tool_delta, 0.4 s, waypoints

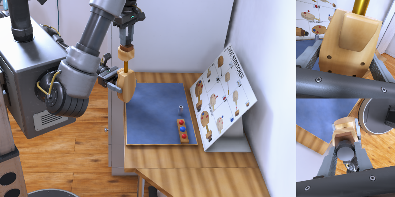R -42 715 1301, 0 100 -1, -61 0 -79, 34. L -35 934 1297, 78 0 -63, -63 -1 -78, 87. Base. Camera 1057, 4 61 79, 100 -6 0

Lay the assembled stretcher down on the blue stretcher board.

R501500500500500541476 L501500500500500500490 B500500500
